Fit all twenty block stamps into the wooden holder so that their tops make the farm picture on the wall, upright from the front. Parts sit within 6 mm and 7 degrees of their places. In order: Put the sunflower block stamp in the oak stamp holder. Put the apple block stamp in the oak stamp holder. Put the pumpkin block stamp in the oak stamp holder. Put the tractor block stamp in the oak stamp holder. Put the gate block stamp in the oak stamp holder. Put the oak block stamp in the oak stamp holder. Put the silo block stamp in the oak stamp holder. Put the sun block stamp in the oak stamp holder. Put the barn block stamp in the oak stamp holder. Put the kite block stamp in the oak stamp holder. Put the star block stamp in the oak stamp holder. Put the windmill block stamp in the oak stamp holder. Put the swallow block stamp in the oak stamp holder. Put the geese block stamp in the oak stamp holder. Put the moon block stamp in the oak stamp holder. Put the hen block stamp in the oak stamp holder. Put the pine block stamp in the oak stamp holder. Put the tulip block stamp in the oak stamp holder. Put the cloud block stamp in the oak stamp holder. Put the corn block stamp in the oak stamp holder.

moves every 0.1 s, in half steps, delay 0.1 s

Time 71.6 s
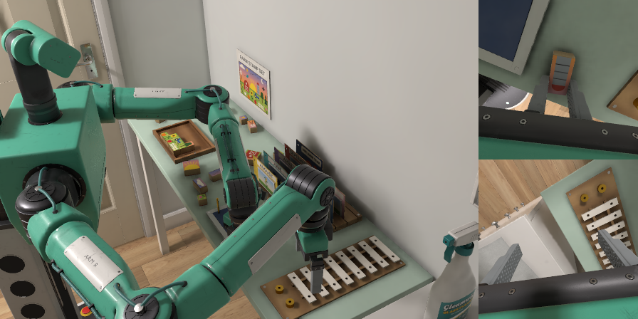C535 R526701430499600500485500599110e455666374 L491749490500600501568501426026e470678579

L499464502500500500490
L498434506500498500500e502460507
L490432528500486500500
L481446557500470500500
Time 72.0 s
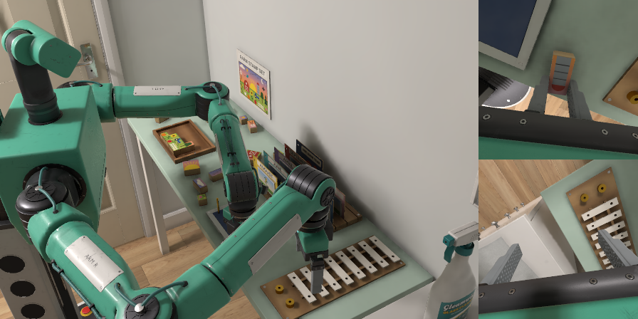C535 R526701430499600500485500599110e455666374 L491742490500600500568501427026e471673580

L471456591500452500500
L465458614500440500500
L461460624499434502500
L461462624500432503500e457472620
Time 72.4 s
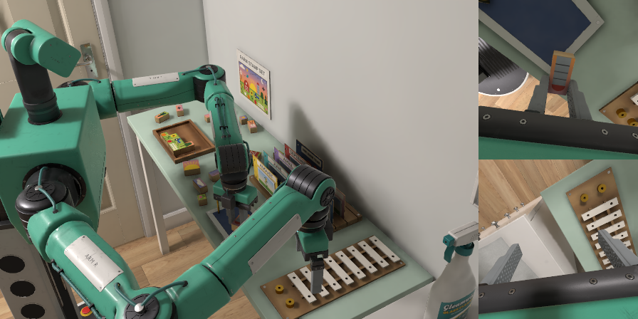C535 R526702430499600500485500599110e455666374 L486731508501600500588500453026e468668599

L460472626502432501500
L460482626502432501500
L460494628502430501500
L461502631502430501500e418498611
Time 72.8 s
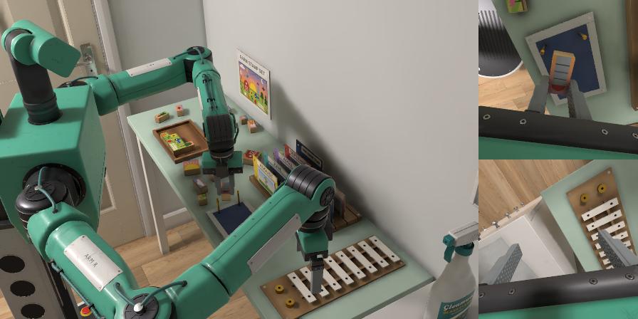C535 R526701430499600500485500599110e455666374 L478725534500600500600500502026e456663625

L461510631500430500500e405504611
L459512630500430500500e396510603
L459514630502430501500e389508592
L460512628500430503500e380508585
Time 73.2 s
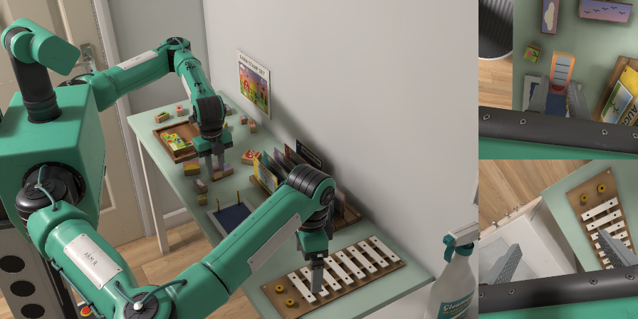C535 R526701430499600500485500599110e455665374 L469727562501600500585500552026e436664649

L460510628500432500500e372510575
L460512628500432500500e366512563
L460514628502432501500e367510550
L462512627502430501500e370510540
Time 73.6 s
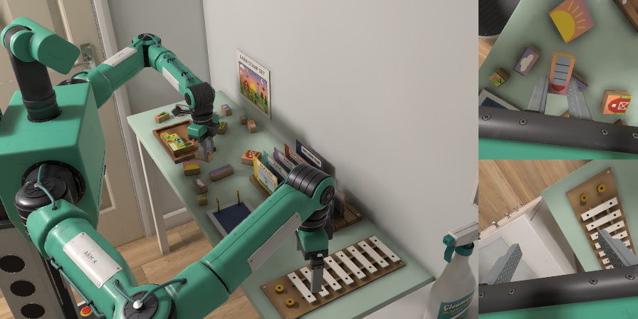C535 R526701431499600500485500599110e455665374 L461730590500600499547500588026e407666666

L462510627502430501500e372506528
L459512627502432501500e377506517
L459512627501432498500e384504507
L461512621501434498500
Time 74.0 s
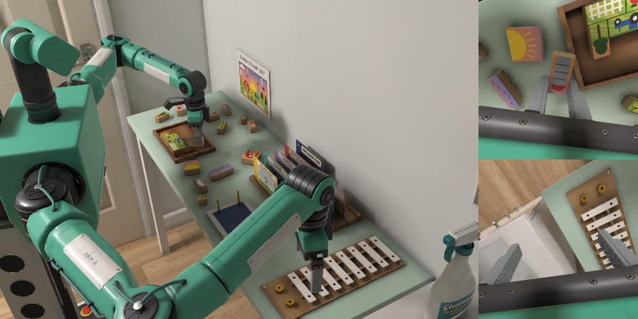C535 R526701430499600500485500599110e455666374 L453733618499600500497500600026e378668672

L469514599502446501500
L478520570502462501500
L488514537501480498500
hold
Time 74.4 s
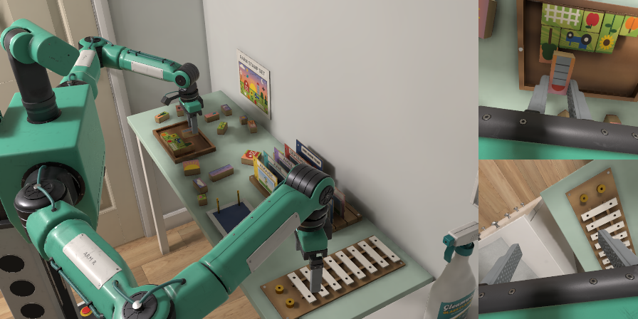C535 R525701431499600500485500599110e455666374 L446737640499600500457500590026e360668672

hold
L500496497502500501500
hold
hold
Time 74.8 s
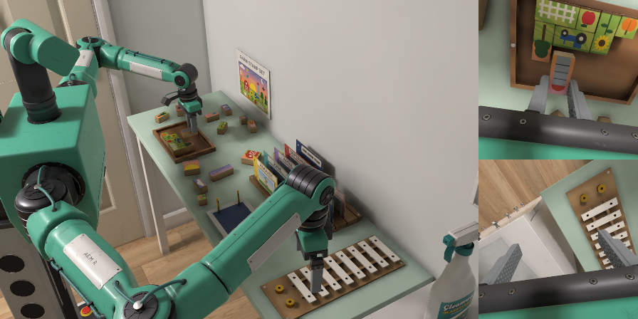C535 R525701431499600500485500599110e455666374 L445737641500600500454499589026e359668672

hold
hold
hold
L500498497
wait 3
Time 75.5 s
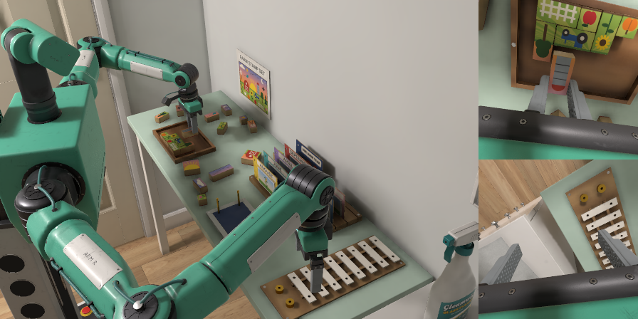C535 R526701431499600500485500599110e455666374 L446737641500600501454499589026e359668672

L497508497498500499500
L497518497
L498522499
L500524500500502500500
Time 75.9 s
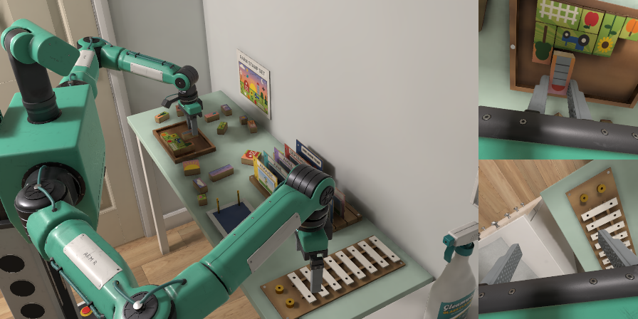C535 R525701431499600500485500599110e455666374 L446740641500600500454500589026e359668672

L497526497
L497526495
L497520495
L498514499
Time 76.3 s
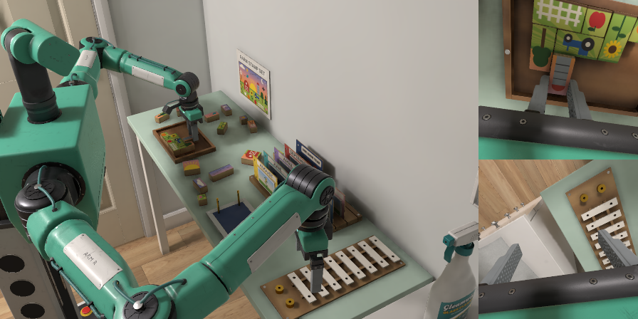C535 R526701431499600500485500599110e455666374 L445746640500600500455500589026e361669672

hold
L498500499
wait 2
L498500499500500500510
L498500499500500500504
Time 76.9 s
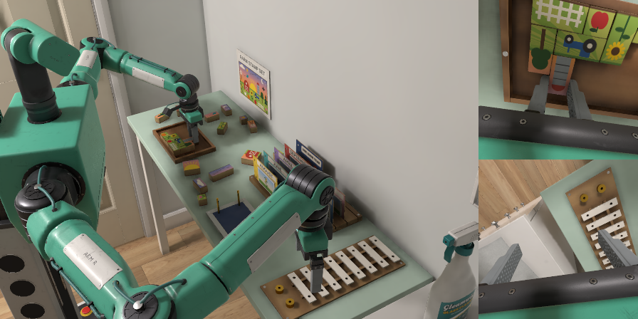C535 R526701431499600500485500599110e455666374 L445747640500600500455500589026e361669672

hold
hold
L497486500
L497466500
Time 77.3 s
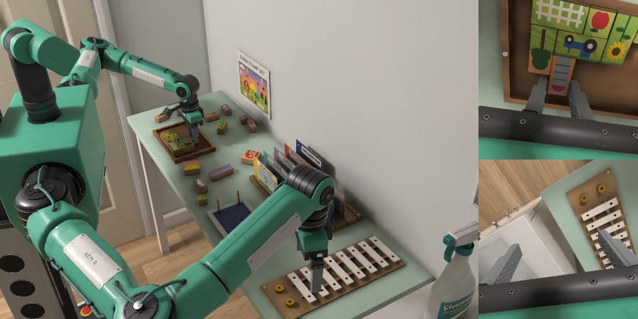C535 R526701431499600500485500599110e455666374 L445747640500600500455500589030e361669672

L498456483500502500500
L499460457500508500500
L500474425500516500500
L500488393500522500500
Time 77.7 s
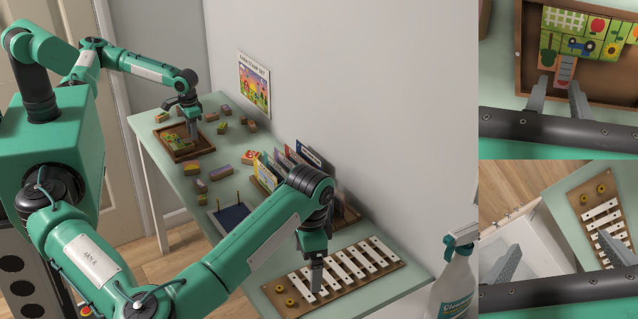C535 R525701431499600500485500599110e455666374 L445740636500600500458500591030e361668672

L501496378500524500535
L500498372500526500500e599500500
L500506388500522500500e600498495
L498520415498516499500e581504490
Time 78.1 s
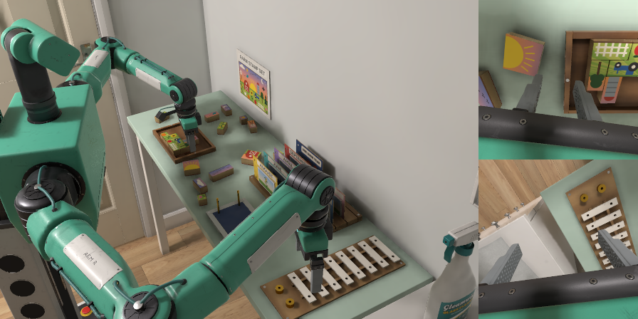C535 R526701431499600500485500599110e455666374 L446738611500600500474499597055e377669672

L498522449497510500500
L497510479
L498502496500502500500
hold
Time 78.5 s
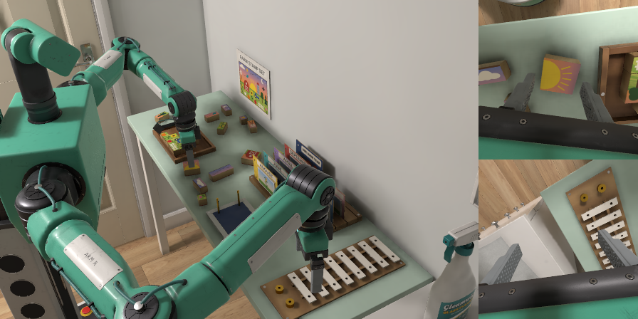C535 R526701431499600500485500599110e455666374 L446742599500600500482500598065e389670671

hold
L499498502
hold
L497498503
hold
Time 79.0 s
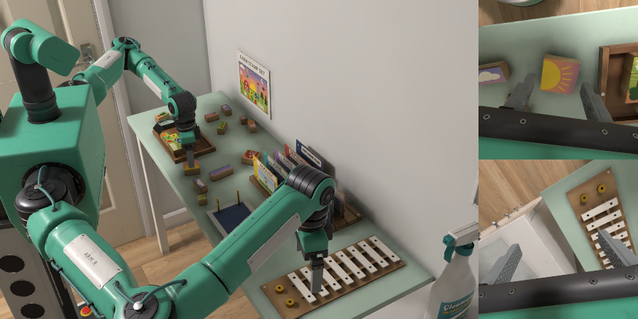C535 R526701430499600500485500599110e455666374 L446742599500600500483500599065e390670671

hold
L500498500
hold
L500502500
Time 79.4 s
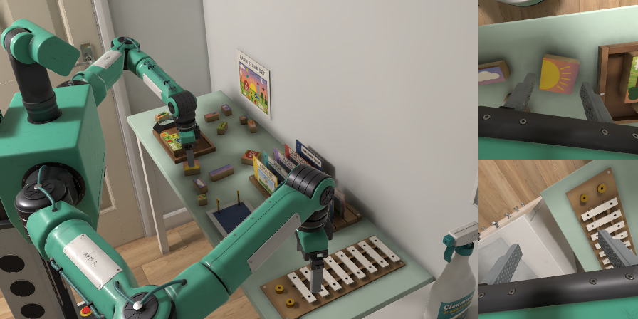C535 R526701430499600500485500599110e455666374 L446742599500600500483500599065e389670671

L499520502
L499536502
L499528502
L499512502498500499482
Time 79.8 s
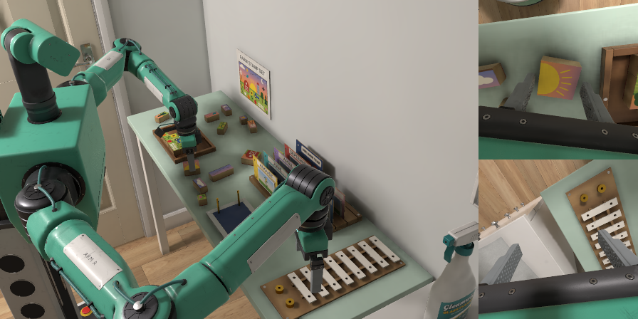C535 R526701431499600500485500599110e455666374 L446747599499600500483500599065e390671671

hold
hold
L498498499
L498492499
L498464499
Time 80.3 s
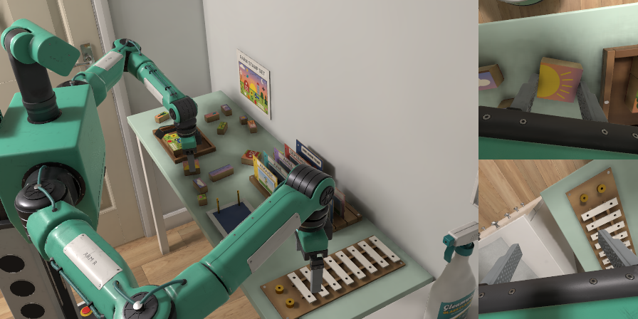C535 R526701431499600500485500599110e455666374 L446748600500600499483500599055e389672671

L497434503500502500490
L494434523502516501500
L490452549503536500500
L486474579501558498500
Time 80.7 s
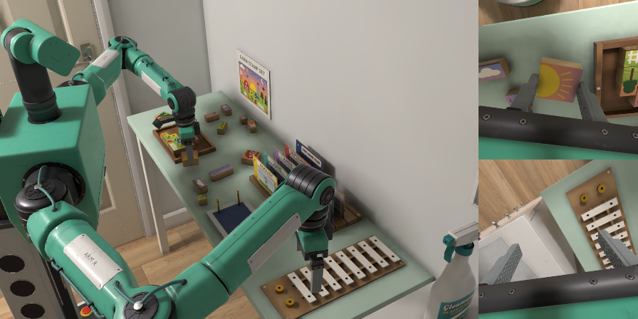C535 R526701430499600500485500599110e455666374 L446737602500600500488500599054e386669672

L481488604500574500500
L479494613502582501500
L479498613503586500500
L480500614503586500500
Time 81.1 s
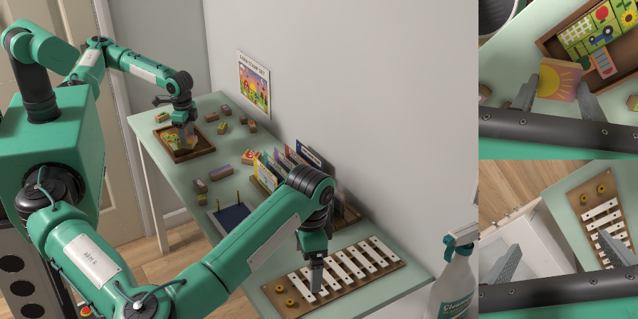C535 R525701431499600500485500599110e455666374 L442734622500600499538501592054e365668673

L481500610503582500500e435502490
L484506588503568500500e455504491
L487514562502550501500e475504492
L493510533502526501500
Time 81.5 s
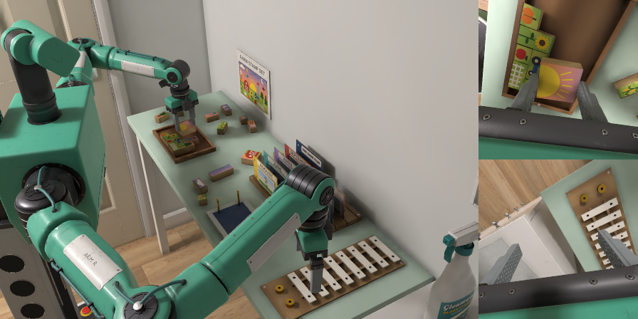C535 R525701431499600500485500599110e455666374 L439735644500600500583500556054e350668670

L498502509
L498498499501502498500
hold
hold
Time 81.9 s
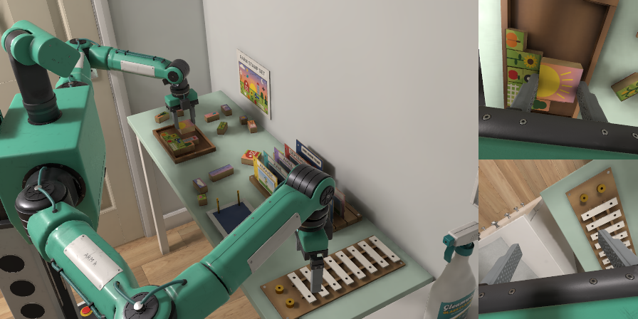C535 R526701431499600500485500599110e455666374 L438736649500600500589500546054e348668670

hold
hold
L500498497
L500498494
hold
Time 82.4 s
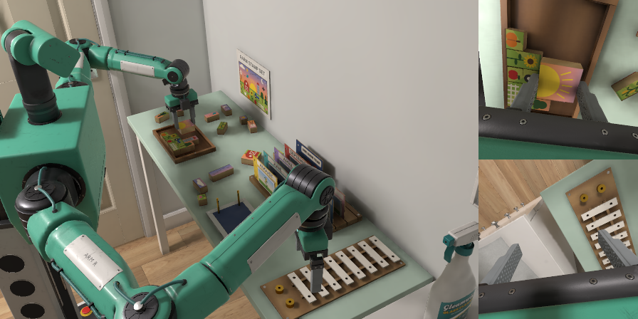C535 R526701431499600500485500599110e455666374 L438737649500600500589500545054e348668670

L498498499
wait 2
Re502490501 L498508499e509484502
L500518497
L500524497
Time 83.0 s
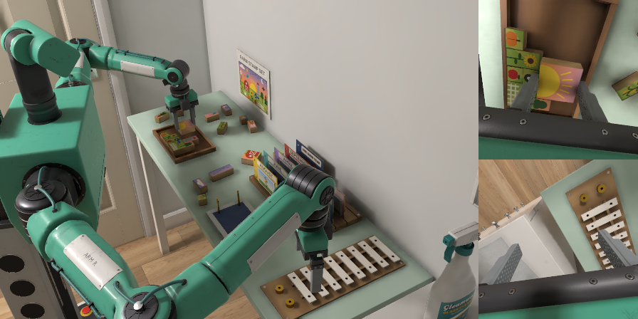C535 R526701431499600500485500599110e455666374 L438737648500600500589500545054e348667670

L498524499
L497520497
L497520495
L497512495
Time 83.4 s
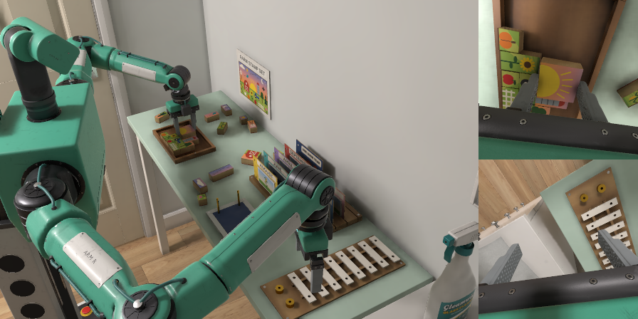C535 R526701431499600500485500599110e455665374 L438743648500600500589500545054e350666670

L497506497
hold
hold
hold
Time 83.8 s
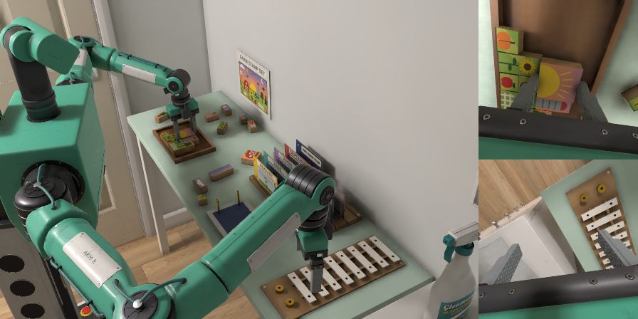C535 R526701431499600500485500599110e455665374 L438745647500600500589500545054e350666671

hold
L498498499500500500510
L498498499500500500504
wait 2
L499492502
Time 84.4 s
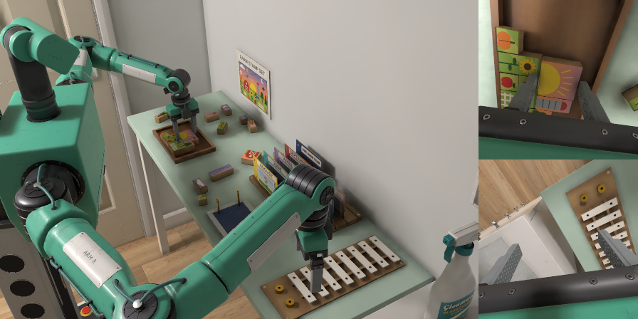C535 R526701431499600500485500599110e455665374 L438745647500600500589500546058e350666671

L499480502
L505470494500498500500
L527468481500492500500
L552474466500484500500
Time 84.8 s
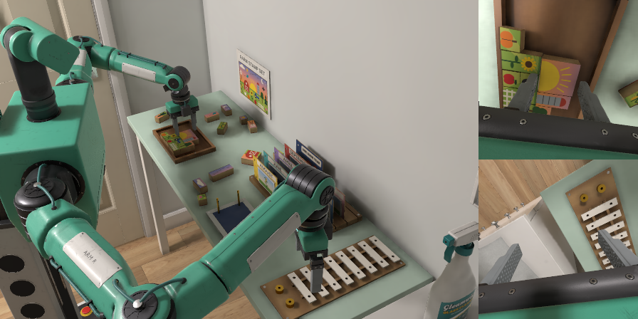C535 R525701431499600500485500599110e455665374 L438742647500600500589500546058e350666671

L578488450500478500500
L591496441500474500507
L595498436500470500500
L595498436498470499500e626504493
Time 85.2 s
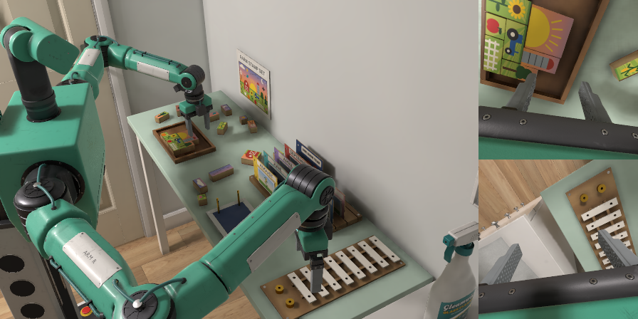C535 R526701431499600500485500599110e455665374 L454738638500600500581500559065e369668673

L595498436498472499500e622500485
L595496439498472499500e621500476
L595498439500470500500
L595498439501470498500
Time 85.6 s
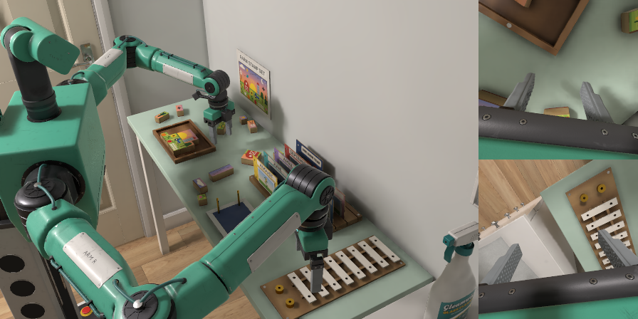C535 R526701431499600500485500599110e455665374 L475738624499600500566501576065e395668670

L594498438500472497500
L586504444498474499500
L566516456500480500500
L542522472500486500500
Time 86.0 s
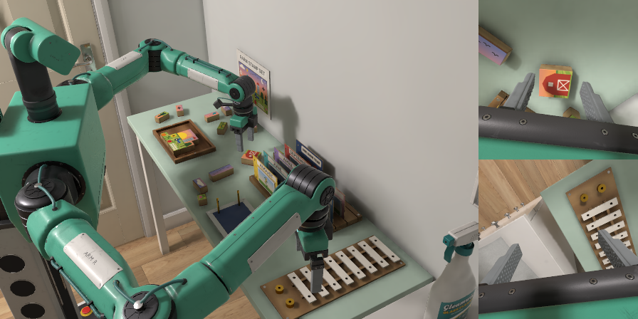C535 R526701430499600500485500599110e455665374 L496739611500600500548500588065e418670661

L517512489
hold
L497498500
hold
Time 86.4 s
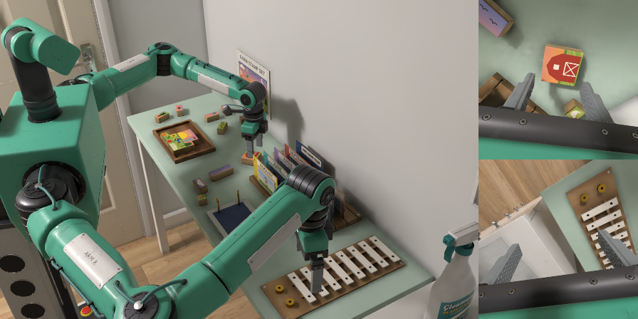C535 R526701430499600500485500599110e455665373 L502742607499600500542500591065e424672657

hold
hold
hold
L496498502
hold
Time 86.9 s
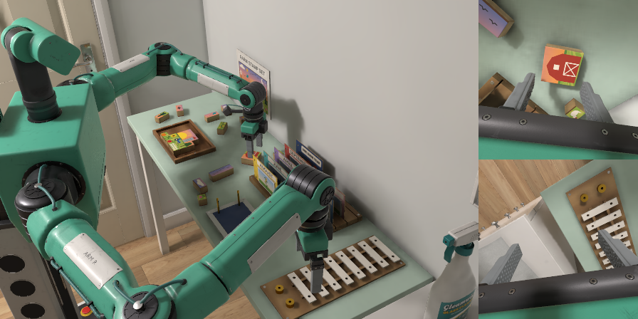C535 R526701430499600500485500599110e455665373 L502742607499600500542500591065e424672657

hold
hold
L499522502
L497544503
L497536503501500498500
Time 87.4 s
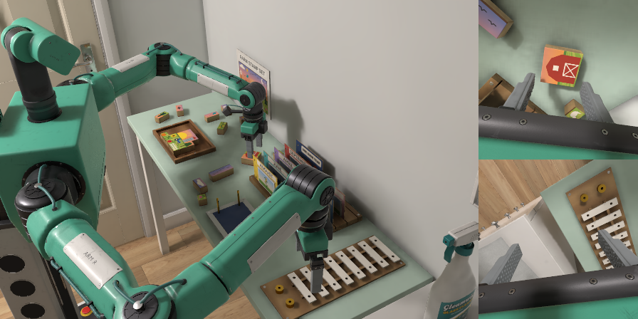C535 R525701430499600500485500599110e455665374 L501744608500600500542500591065e424673657

L499512502500500497482
L498500499
L498498499500500500500
hold
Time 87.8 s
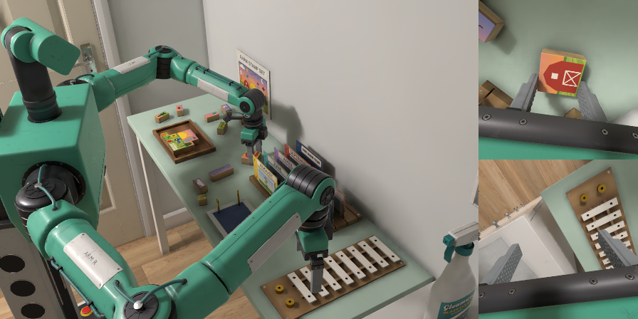C535 R526701430499600500485500599110e455665374 L501749608500600500542500591055e424675657

L497494500
L497464500e503480500
L495432503500498500490
L477430515500482500500
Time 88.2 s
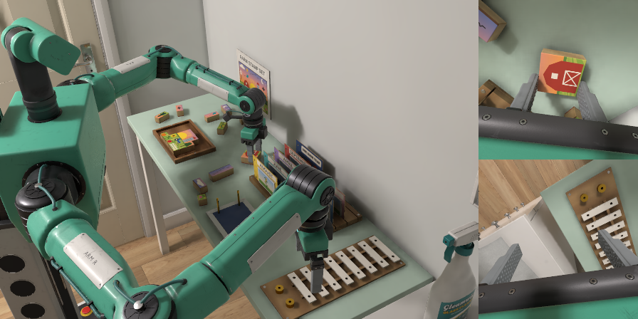C535 R526701431499600500485500599110e455665374 L501746608500600500542500591055e424673657

L453450531500460500500
L426472551500434500500
L408488564500416500500
L397496570499408502500e393494541
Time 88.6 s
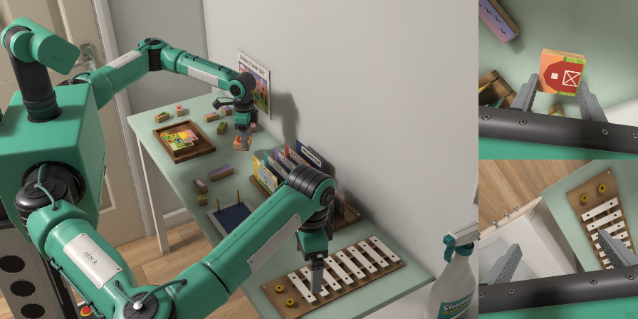C535 R526701430499600500485500599110e455665373 L492735614501600500514499599054e413669663

L394498570499406502500e384492536
L395498569499406502500e383494527
L397498567499406502500
L397498570500406500500
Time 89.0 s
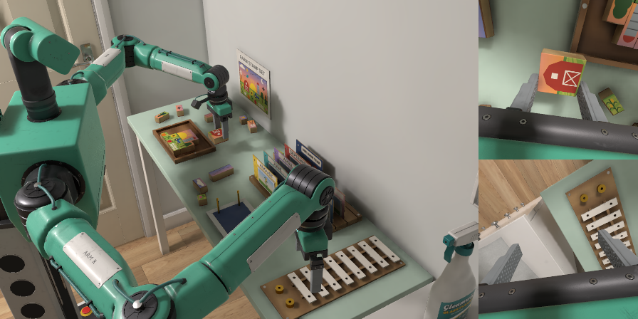C535 R525701431499600500485500599110e455665373 L470735629500600500447500585054e387668671

L397500570500406500500
L395498569500406500500
L395498569499408502500
L395498569499408502500
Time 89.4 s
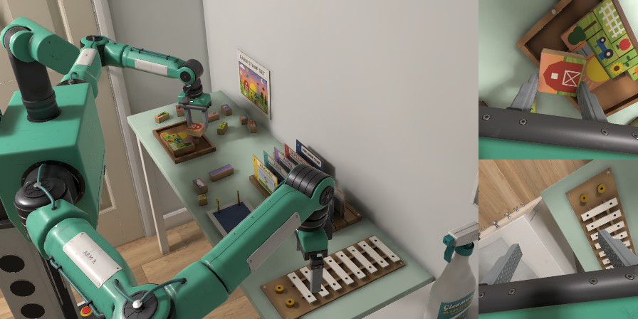C535 R525701431499600500485500599110e455665374 L448735645500600500404500529054e359667672

L399500567500410500500e393494473
L419508553502426501500e417500475
L442516538500448500500
L471512520500472500500
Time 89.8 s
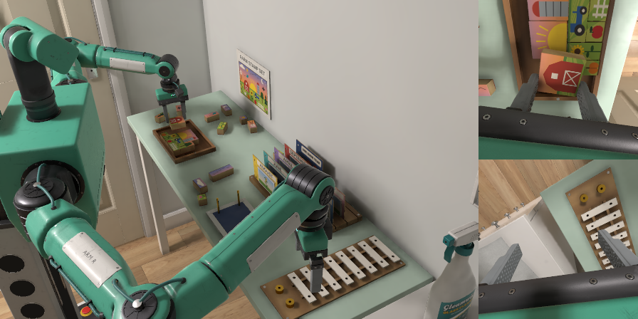C535 R525701431499600500485500599110e455665374 L427735658500600500406500466054e335666666

hold
L498498499
hold
hold
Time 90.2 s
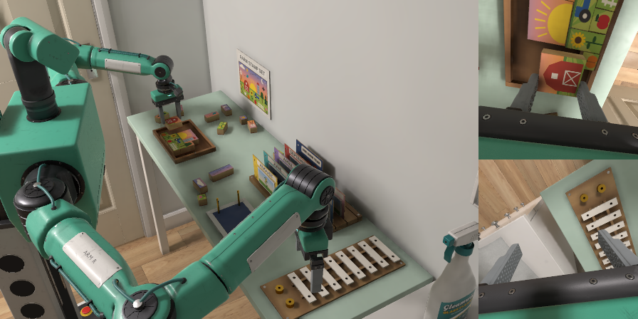C535 R526701431499600500485500599110e455665374 L423737661500600500411500454054e332665665

hold
hold
L500496497
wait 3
L498508499502502501500
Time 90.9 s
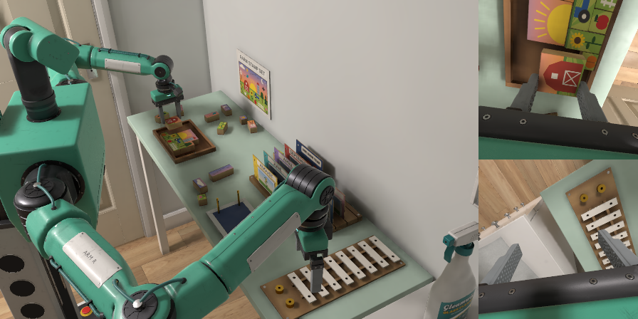C535 R526701431499600500485500599110e455665374 L423737661500600500411500455054e332665665

L498518499
L498524499
L498524499
L497524497
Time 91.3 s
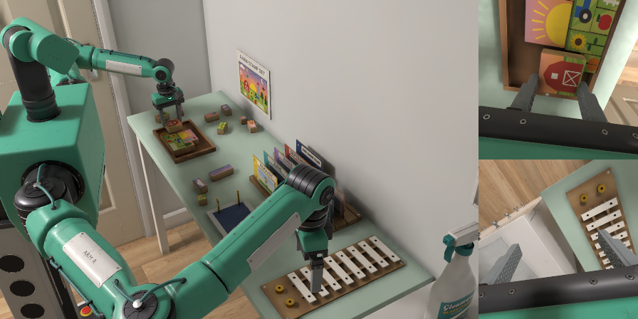C535 R526701431499600500485500599110e455665374 L423741661499600500411500455054e333665665

L497526495
L498522496
L498514499
hold
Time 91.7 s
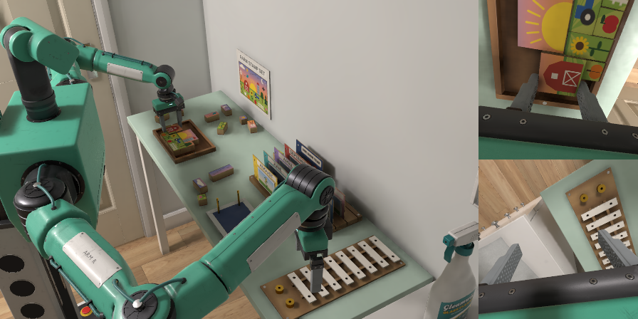C535 R525701431499600500485500599110e455665374 L423746660499600500411500455054e334665666

L498500499
hold
hold
L498498499500500500510
L498498499500500500504
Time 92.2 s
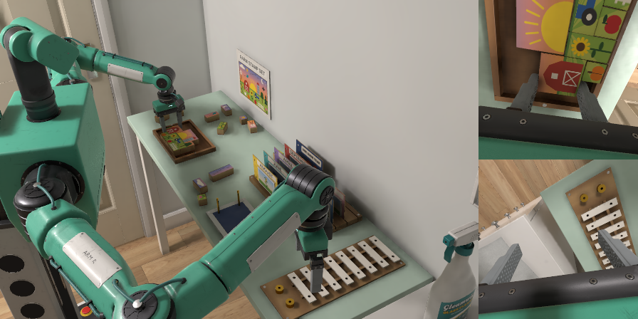C535 R525701431499600500485500599110e455665374 L423747660499600500411500455054e335665666

hold
hold
L498488499
L498468499
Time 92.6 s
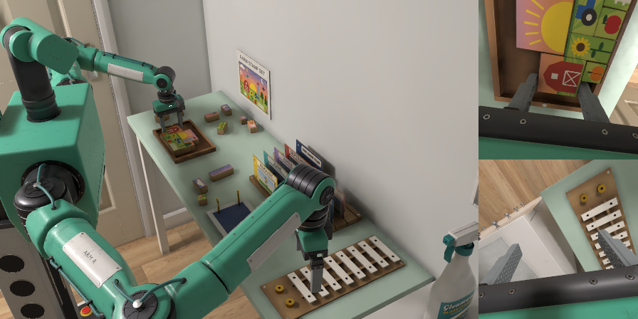C535 R526701431499600500485500599110e455665374 L423747660499600500410499455058e335665666

L508456506
L524460518
L548472533
L571488546498498499500
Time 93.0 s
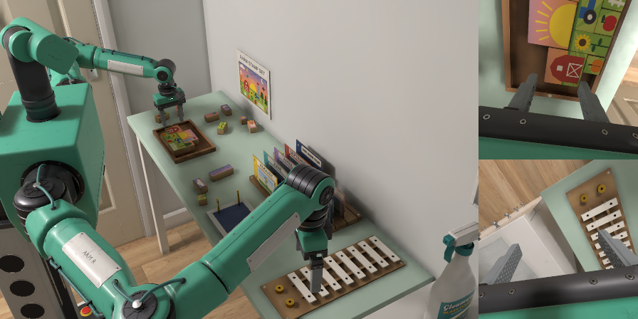C535 R525701430499600500485500599110e455665374 L426740662499600500411500455058e335665666

L583496556498498499507
L585498558501498498500
L585498558501498498500
L583498559
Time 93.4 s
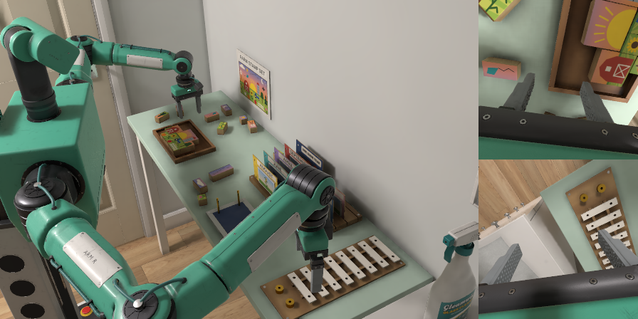C535 R526701431499600500485500599110e455665374 L443739674500600500411500454065e351666671

L573506550
L554518538501498498500
L532520524
hold
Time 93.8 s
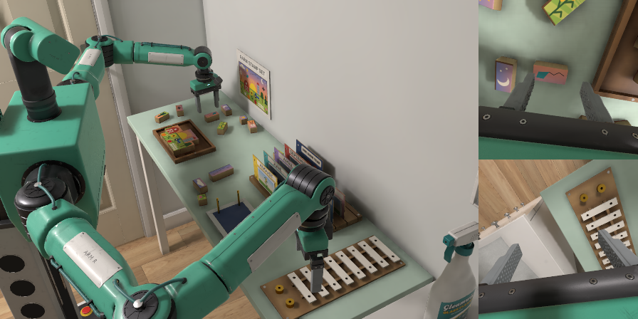C535 R526701431499600500485500599110e455665374 L459741685500600499412499453065e368668673

L500500500
hold
hold
L497518497
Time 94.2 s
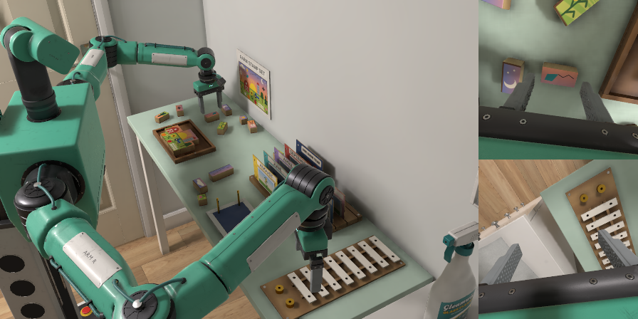C535 R525701431499600500485500599110e455665374 L460742686500600500412500453065e370669673

L494536498502502501500
L496528499
L498510499500500500482
hold
